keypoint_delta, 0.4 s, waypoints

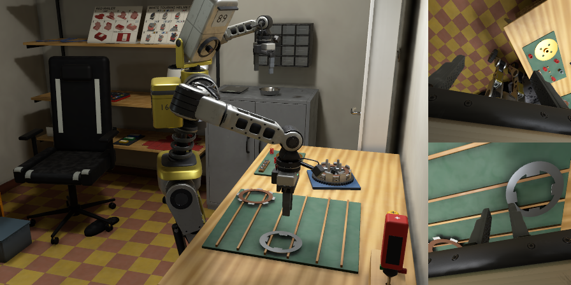R 199 556 1129, 0 100 1, -31 1 -95, 29. L 221 289 2011, 0 100 0, 46 0 -89, 110. Base. Camera 640, 0 30 95, 100 1 0

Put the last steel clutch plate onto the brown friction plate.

R488532476500501500498500500 L500500500500500499500500499 B500500500
